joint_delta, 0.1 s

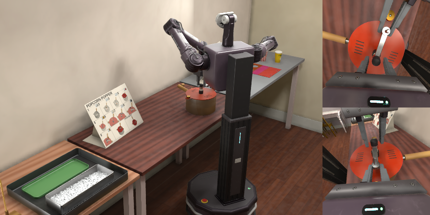R joints 93 60 -124 118 -21 34 -135, 342 -52 945, -25 83 -49, 96 28 0, 21. L joints 129 12 -121 129 -50 17 -38, 316 33 978, -1 0 -100, -87 -50 1, 42. Torso joints 750. Base. Camera -2175 1415 2146, 83 -36 -43, -39 -92 0

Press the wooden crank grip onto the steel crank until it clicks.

R500501500500501500500479 L499500500499500501500500 B500500500
